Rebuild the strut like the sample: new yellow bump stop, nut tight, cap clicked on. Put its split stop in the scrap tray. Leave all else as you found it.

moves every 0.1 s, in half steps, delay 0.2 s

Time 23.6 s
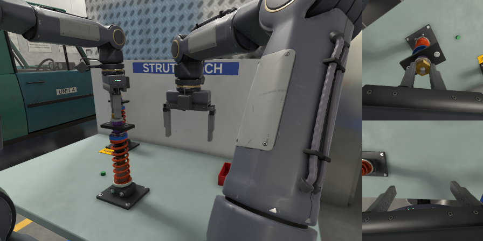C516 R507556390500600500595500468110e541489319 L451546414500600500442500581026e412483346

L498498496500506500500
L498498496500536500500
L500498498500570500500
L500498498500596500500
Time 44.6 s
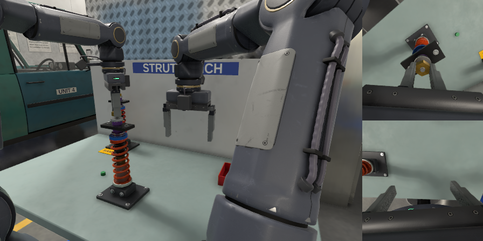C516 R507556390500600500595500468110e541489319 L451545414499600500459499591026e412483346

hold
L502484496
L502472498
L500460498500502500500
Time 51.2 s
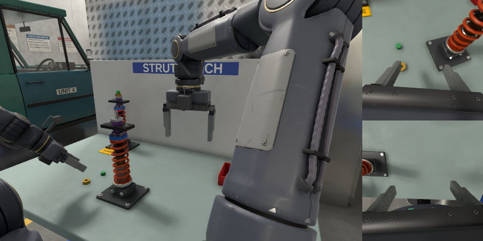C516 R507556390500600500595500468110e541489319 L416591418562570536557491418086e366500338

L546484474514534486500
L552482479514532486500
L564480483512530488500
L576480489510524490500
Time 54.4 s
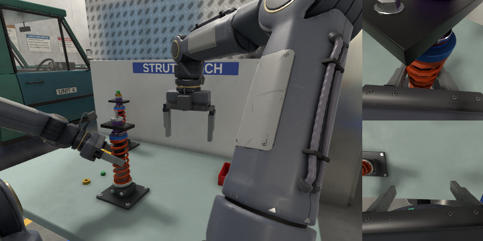C516 R507556390500600500595500468110e541490319 L454582414583553517520500402057e364509351

L500440496
L500442498
L500442498
L502446498
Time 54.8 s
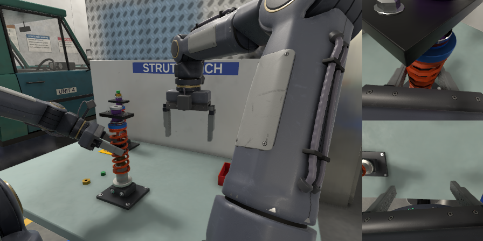C516 R507556390500600500595500468110e541489319 L454573414583553517520500402057e367504347

R500500498502498500460 L502446498
R492502502504492500460 L500446498
R484502508510484502460 L500446496
R476504512514474502500 L500448498
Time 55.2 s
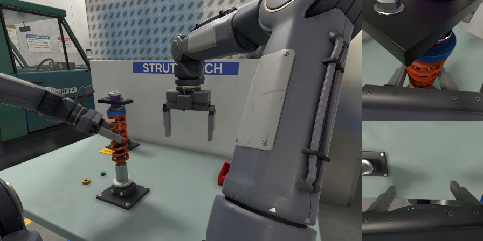C516 R507556390500600501595500469110e541489319 L454561414583553517520500402057e373496340

R472506516518468502460 L502446498
R470508518518466502472 L500446498
R470506518518466504500 L500442498
R468506516520466504500 L500436498
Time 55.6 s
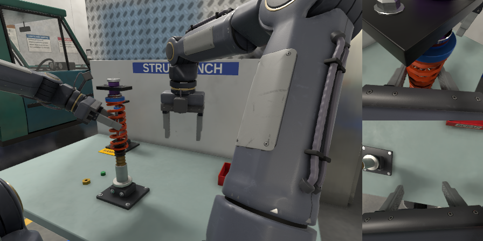C516 R502557393498600509599503485070e541489319 L454552414583553517520500402057e376493337

R468506516520466504500 L502428496
R466504516518466504500 L502422496
R466504518518466506500 L502420498
R466506516518466506500 L500420498
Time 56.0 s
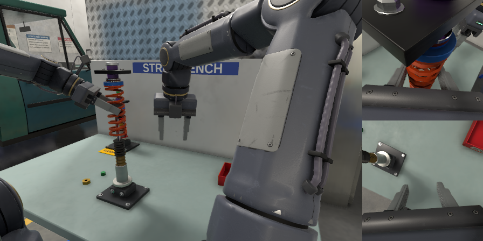C516 R494559397491597522599506514057e542490319 L454537414583553517520500402057e386486330

R466506514518466506500 L498420496
R464504514518466508500 L494428498
R464502514516466508500 L484438500
R466502514516466508500 L468456502
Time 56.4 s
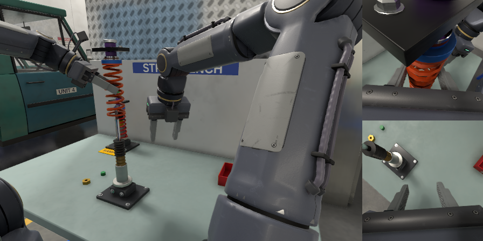C516 R487560401480593531592507539057e544491321 L454521414583553517520500402057e393483327

R464502514516466510500 L452472501
R464502514516466510500 L434488503
R464502512516466510500 L422496505
R462502512516466512500 L416502507
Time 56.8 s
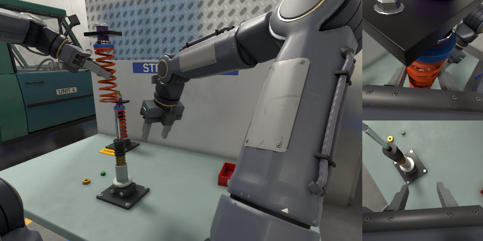C516 R479561405466587534579506561057e547495325 L446514415583553517520500402057e393483327

R464502510514468512500e528538536 L418502507e456520514
R464502510514468512500e528544540 L416502507e450524513
R464500510514466512500e524546540 L418500505e450526513
R464500508514466514500 L430500503e456524514
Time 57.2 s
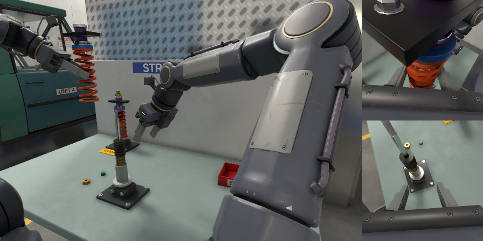C516 R471562407451580533561504579057e552502332 L428515418583553517520500402057e385486330

R464500508512466514500 L442498503e462522512
R472500506510472512500 L462498502e474518510
R478500504508478510500 L476498500e482512506
R488498500504488506500 L490494498
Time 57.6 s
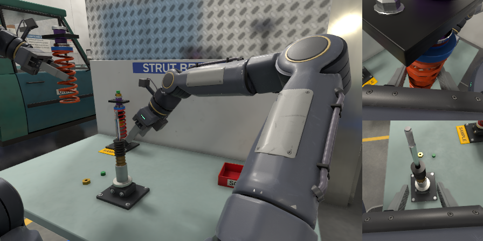C516 R463562410436572526539501592057e556512340 L414516419583553517520500402057e378490332

hold
hold
R502498496500500500500
hold
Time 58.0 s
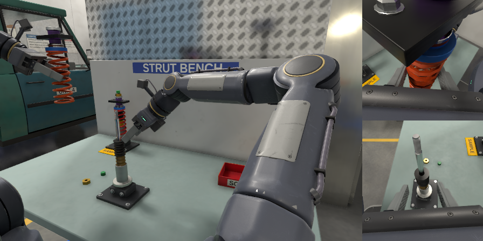C516 R461562410432569523532500595057e557515342 L412516420583553517520500402057e377491332

hold
L502494494
R502498496
hold
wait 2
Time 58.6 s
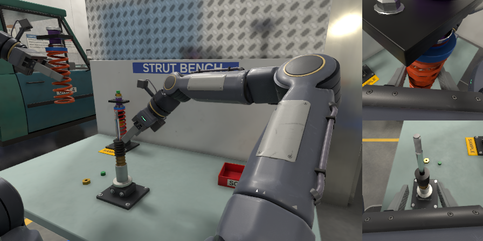C516 R461562410432569523532500595057e557515342 L412516419583553517520500402057e377491332

R494504500
R484514502
R470528506 L502494496
R462538510
R462538512
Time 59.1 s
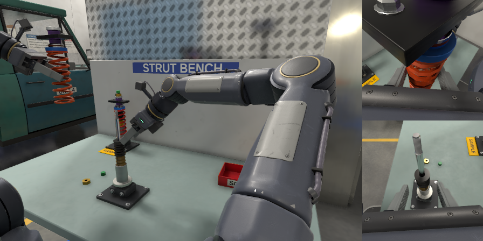C516 R457566411432570523532500595057e554516345 L412516419583553517520500402057e377491332

R466534508
R476524504
R484516504
hold
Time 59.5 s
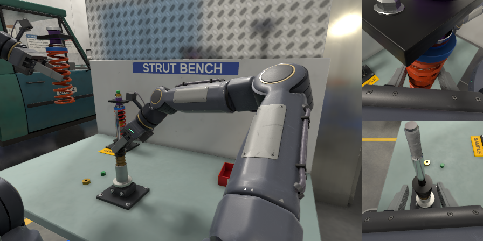C516 R450573414432569523532500595057e549520350 L412516419583553517520500402057e377491332

hold
R502498496
R502498496500500500477
hold
hold
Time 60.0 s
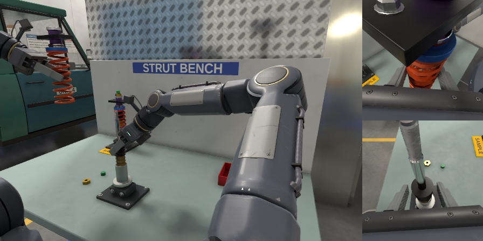C516 R449574414432570523532500595057e548520351 L412516419583553517520500402057e377491332

R500498498
hold
hold
hold
hold
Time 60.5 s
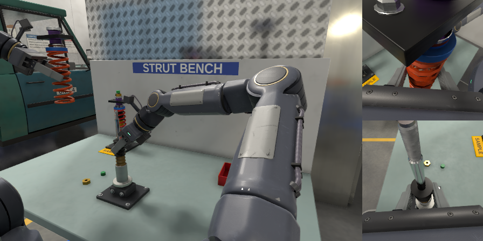C516 R449574414432569523532500595036e548520351 L412516419583553517520500402057e377491332

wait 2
R502484496
R502468496
R500440496
R500418496
R500402496
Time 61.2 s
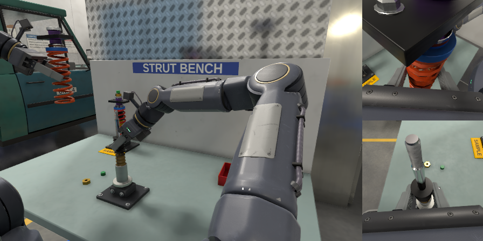C516 R449568414432570523532500595036e547517349 L412516419583553517520500402057e377491332

R500398496
R500396496
R500396496
R504402494e480482492
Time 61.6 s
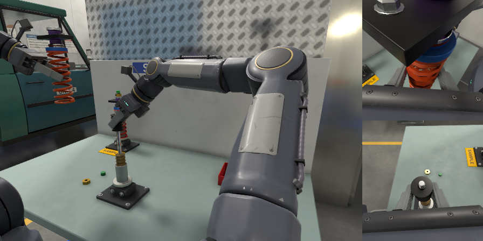C516 R449547414432570523532500595036e544510345 L412516419583553517520500402057e377491332

R510410488502498500500
R526440474500496500500
R544468458500494500500
R565496441500490500500
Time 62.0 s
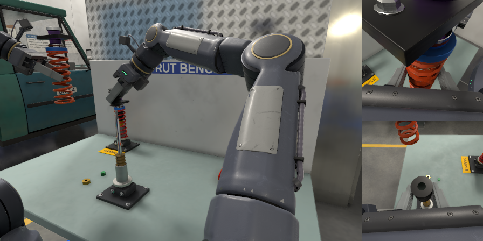C516 R451529412432570522530500595036e543506342 L412516419583553517520500402057e377491332

R573516429500486502500
R577536425500484500500
R571554429500482500500
R561576437500482500500e570530465
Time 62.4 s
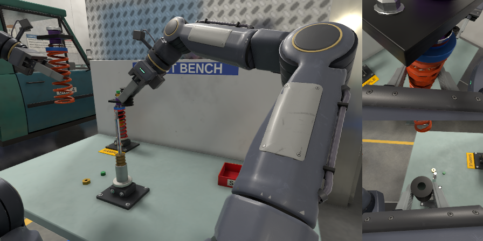C516 R465532398430569516522500598036e557505331 L412516419583553517520500402057e377491332

R549590451500482500500
R534602464500482500500
R522606476500482500500
R512610486500484500500
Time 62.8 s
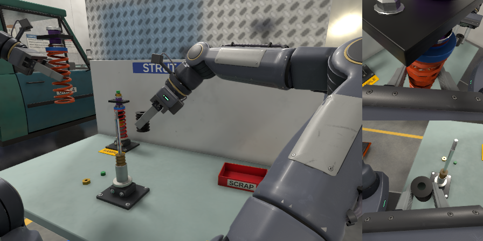C516 R475551388428569507509500600036e570512325 L412516419583553517520500402057e377491332

R506614490500486500500
R502610494500488500500
R502610494500488500500
R502612494500486498500e508570540
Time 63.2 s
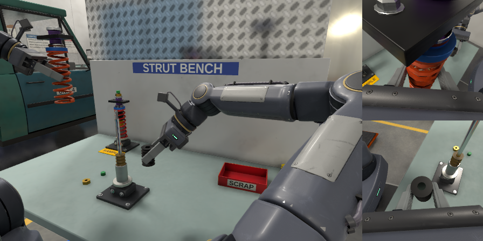C516 R477575386428569499498500600036e575524332 L412516419583553517520500402057e377491332

R502612496500486498500
R502608496500488500500
R502596496500490500500
R502572496500492500500
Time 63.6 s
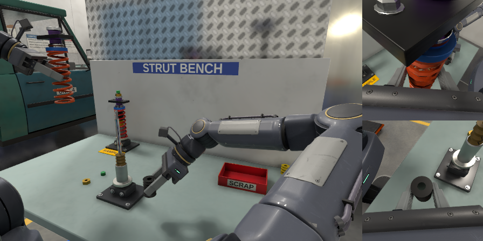C516 R477599385428569491488500599036e576539340 L412516419583553517520500402057e377491332

R502550496
R502534498502498498500
R502524498502500498516
R500514498
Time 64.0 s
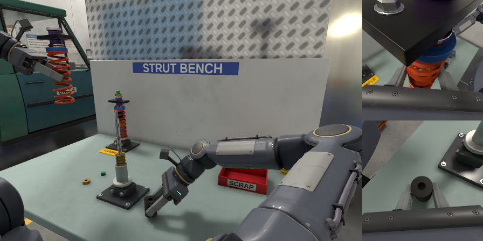C516 R477611385429569488484500599036e575547343 L412516419583553517520500402057e377491332

hold
R502500498500500500500
hold
hold
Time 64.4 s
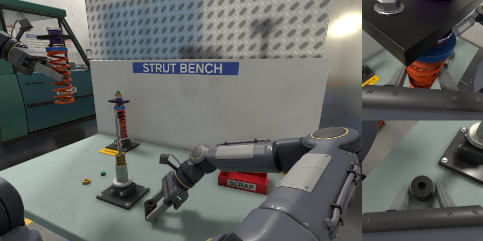C516 R477613385429570489484500599052e575548343 L412516419583553517520500402057e377491332

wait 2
R510488500
R522476502
R536458506500502500500
R540442512500504500500
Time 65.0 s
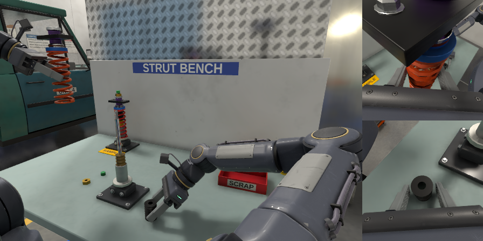C516 R478612385429570489484500599052e576546342 L412516419583553517520500402057e377491332

R518430524500512500500
R490424536500520500500
R462422546500526500500
R445418551500532502500
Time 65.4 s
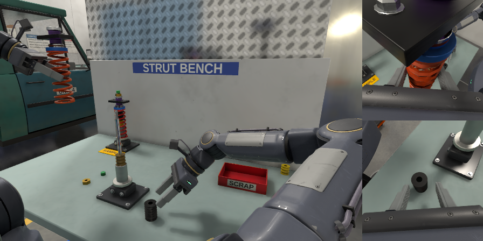C516 R483599389429570493490500600052e577538338 L412516419583553517520500402057e377491332

R439418553502534502500
R437418553502534500500e446440515
R439432549500530500500
R440450545500528500500
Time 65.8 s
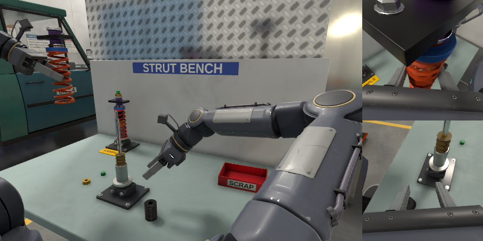C516 R472582401429569510514500599052e567525341 L412516419583553517520500402057e377491332

R440486537500520500500
R438516529502510502500 L500492496502500498500
R446536521502504502500
R456540514
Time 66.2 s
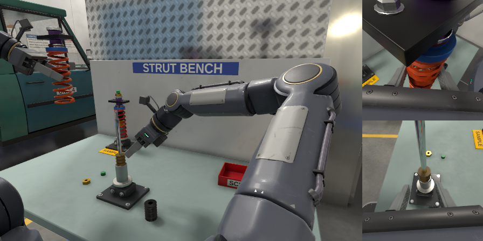C516 R458575411432570521530500595052e554519347 L412516419583553517520500402057e377491332

R470530508
R482520504
R490510500
hold
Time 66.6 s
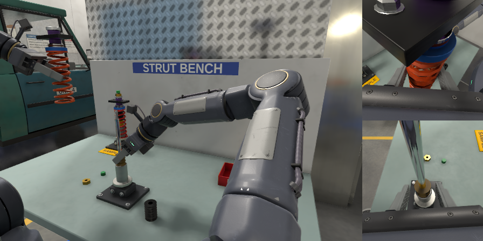C516 R450583414431569522531500595052e548523352 L412516419583553517520500402057e377490332

hold
R502498498500500500472
hold
hold
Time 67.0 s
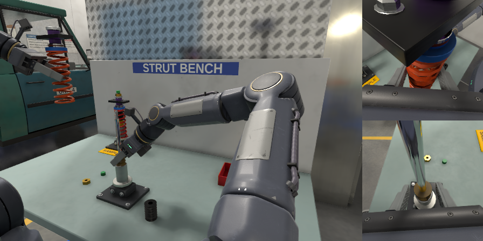C516 R449584414432569523531500595052e548523353 L412516419583553517520500402057e377490332

R502498496
hold
hold
hold
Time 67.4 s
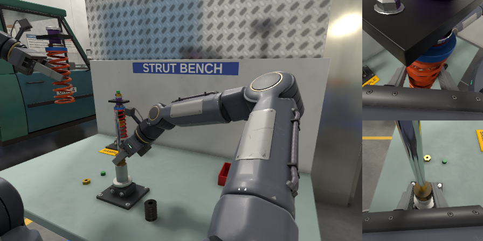C516 R449584414432569523531500595031e548523353 L412516419583553517520500402057e377490332

hold
R502484496
R502468496
R500436496
R500408496
R502388496
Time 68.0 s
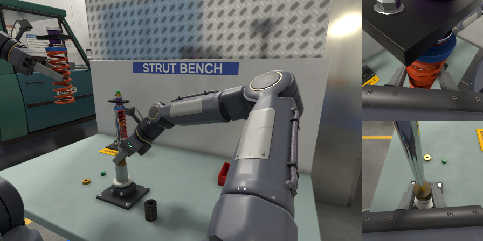C516 R449583414432570522531501595031e547522352 L412516420583553517520500402057e377491332

R502382496
R502384496
R502390496
R502386496
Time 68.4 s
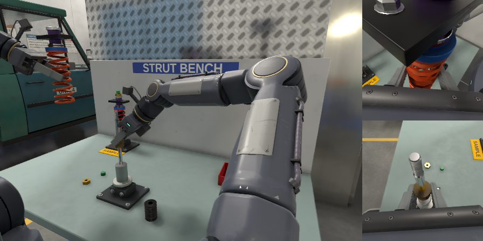C516 R449563414432570522531500595031e546513347 L412516419583553517520500402057e378490332

R502386496e486480488
R504386496
R508392496502502502500
R524412500502506502500
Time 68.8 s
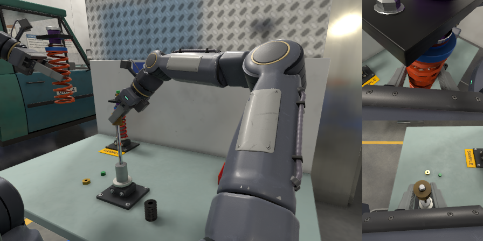C516 R449543414432570522531500595031e542508344 L412516419583553517520500402057e378491332

R546438504502510502500
R572478513500516502500
R592502517500520500500
R606516521500524500500
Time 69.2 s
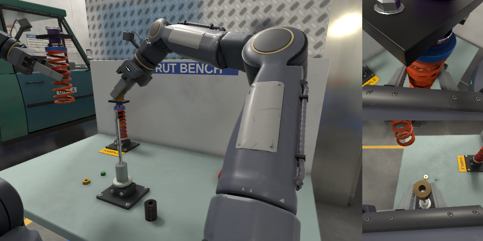C516 R455528415433569526536500593031e544504339 L412516419583553517520500402057e377491332

R606524519500526500500
R606534519500526500500
R604540519500526500500
R602548519500526498500
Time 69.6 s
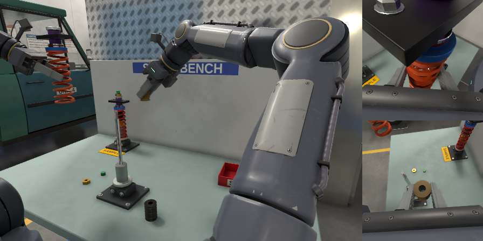C516 R474531419438569536550500586031e553503332 L412516419583553517520500402057e377491332

R598556517500526498500
R596562515500526500500e536512476
R592566515500526500500
R590568515500526500500 L502494496500500500500
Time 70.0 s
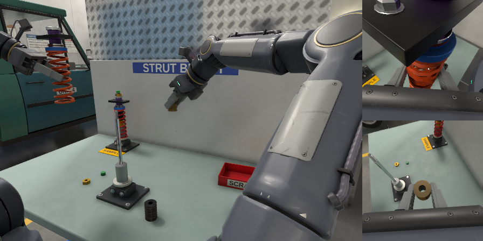C516 R498543424447570549568500574031e563504323 L412516419583553517520500402057e377491332

R588568515500524500500 L500494496
R588568515500524500500
R590568515500526500500
R590568515500526500500
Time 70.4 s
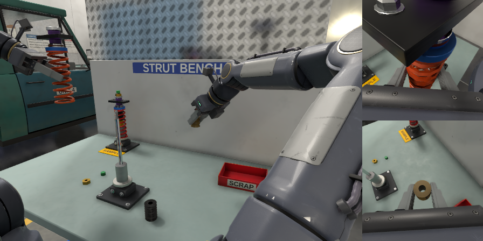C516 R517558428457569557580500560031e568506320 L412516419583553517520500402057e377491332

R592570513500526500500
R590568513502526500500
R590570515502524500500
R588570515500520498500
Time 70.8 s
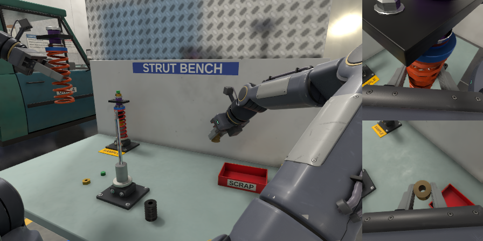C516 R536573431468569565590501544031e572510320 L412516419583553517520500402057e377491332

R582570513500516498500
R576570511500512500500
R564562509
R546546504500502500500
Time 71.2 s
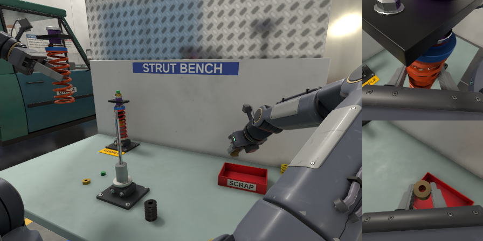C516 R554589435478569568595500531031e577519323 L412516419583553517520500402057e377491332

R528528502
R512510500
hold
hold
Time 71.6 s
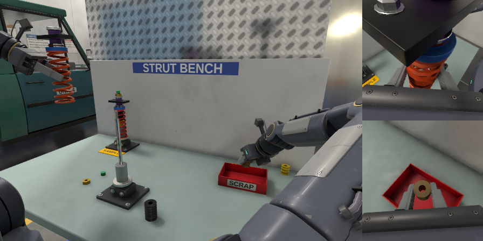C516 R563598436479569569596500530031e581525324 L412516419583553517520500402057e377491332

R500498498
R500500498
R496506498
R490518496
R488536498
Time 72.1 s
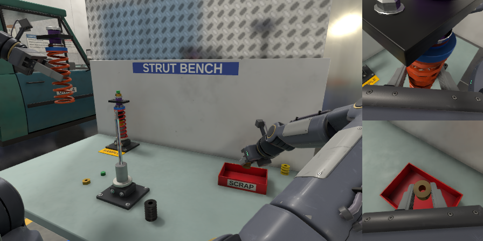C516 R563598436479570569596500529031e581525324 L412516419583553517520500402057e377491332

R490550498
R494550498
R498538496
R500528496
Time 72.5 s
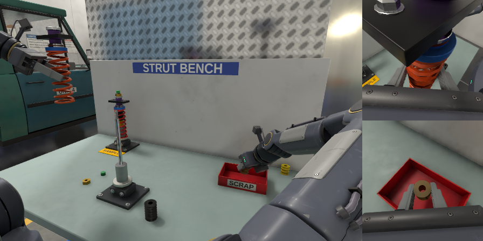C516 R561605436479570569596500530031e581528326 L412516419583553517520500402057e377491332

R500526500500500500514
R502518500
hold
hold
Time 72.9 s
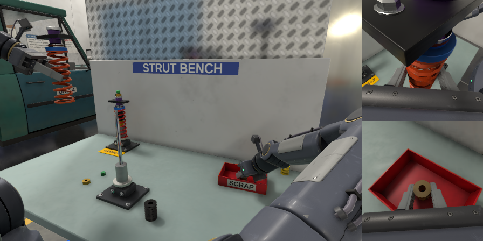C516 R561613436479569569596500530031e582533328 L412516419583553517520500402057e377491332

hold
hold
hold
hold
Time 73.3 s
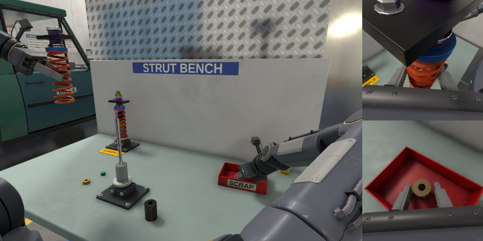C516 R561614436479570569596500530045e582533329 L412516419583553517520500402057e377491332

hold
R502490490
R504480480
R510464466
R516452456500502500508
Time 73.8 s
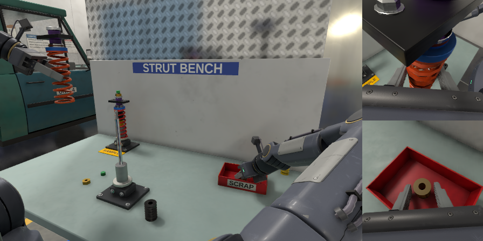C516 R561612434479570569596500530045e582531327 L412516419583553517520500402057e377491332

R528446456500504500500
R540448468500508500500
R558458493502514500500
R570470515502520500500
